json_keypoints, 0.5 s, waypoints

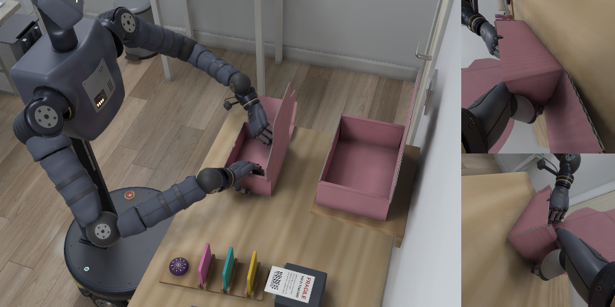R 574 -19 22, 43 16 -89, -3 99 17, 29, tips 16 28 123, 21 71 125, 4 73 124, -12 75 121, -27 80 109. L 598 190 21, 75 10 -66, -9 99 6, 0, tips 13 -37 123, 20 -51 124, 4 -52 124, -13 -51 122, -28 -52 110. Base. Camera 931 -977 1313, -26 61 -74, 94 33 -6
{"right": {"points": [522.8, -38.3, 128.5, 575.1, -43.1, 17.8, 573.8, 5.6, 26.1], "thumb": [15.7, 27.9, 122.7], "index": [20.6, 71.1, 124.7], "middle": [4.4, 73.4, 123.8], "ring": [-12.0, 74.7, 121.2], "little": [-27.3, 79.7, 109.0]}, "left": {"points": [508.1, 177.3, 100.2, 596.9, 199.8, 22.0, 598.8, 179.9, 20.9], "thumb": [12.6, -37.3, 122.5], "index": [20.2, -51.1, 124.1], "middle": [4.3, -51.8, 123.6], "ring": [-12.8, -50.8, 121.5], "little": [-27.8, -52.2, 109.6]}, "base": [0.0, 0.0, 0.000]}

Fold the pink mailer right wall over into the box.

{"right": {"points": [529.9, -45.4, 136.7, 585.1, -28.0, 31.1, 584.7, -8.6, 35.9], "thumb": [19.1, 62.2, 108.8], "index": [20.8, 53.5, 121.3], "middle": [4.5, 57.7, 122.1], "ring": [-12.1, 69.0, 120.5], "little": [-27.5, 65.2, 109.1]}, "left": {"points": [506.4, 180.0, 79.4, 597.4, 202.7, 3.9, 599.3, 182.8, 2.8], "thumb": [16.8, -48.6, 118.2], "index": [20.8, -45.5, 121.2], "middle": [4.4, -51.0, 123.4], "ring": [-12.1, -48.6, 120.9], "little": [-27.8, -52.1, 109.6]}, "base": [0.1, 0.0, 0.000]}
